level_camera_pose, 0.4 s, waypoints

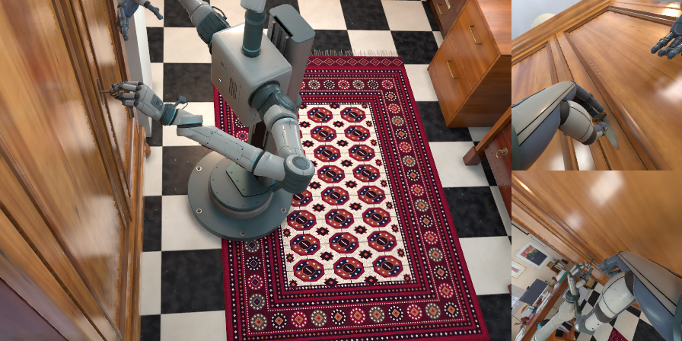R -229 1048 1100, 55 17 -81, -83 15 -53, 93, tips 15 -10 122, 21 103 119, 4 105 123, -13 105 119, -28 101 98. L -276 1107 887, -97 20 16, 19 98 -4, 17, tips 15 -32 122, 24 -65 123, 6 -63 123, -9 -31 78, -18 -32 70. Camera 2255, 9 86 51, 99 -10 0
R443762525555517419417515447093t500500500i500500500m500500500r500500500l500500500 L431777472403520516519598496017t500500500i500500500m500500500r500500500l500500500

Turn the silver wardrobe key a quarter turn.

L430777472403520516519598496007t500494500i500506499m500502500l500499501
